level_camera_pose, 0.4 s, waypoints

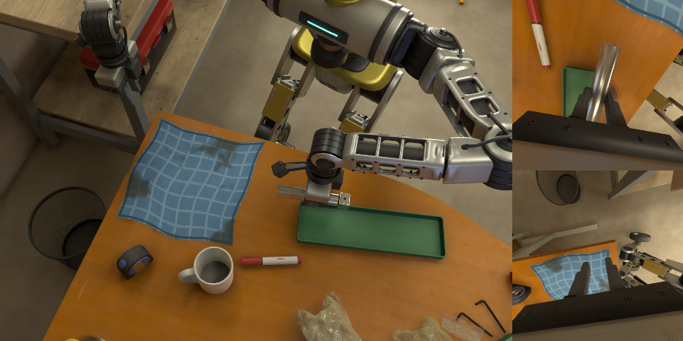R -267 877 643, 9 100 -2, 27 0 96, 28. L 149 927 411, 1 100 0, 18 0 98, 27. Base. Camera 1018, 2 89 45, 100 -2 0
R433719411509600498527500596028 L537732353501600500518500598027 B500500500

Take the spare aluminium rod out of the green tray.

L503732365500600500523500597000
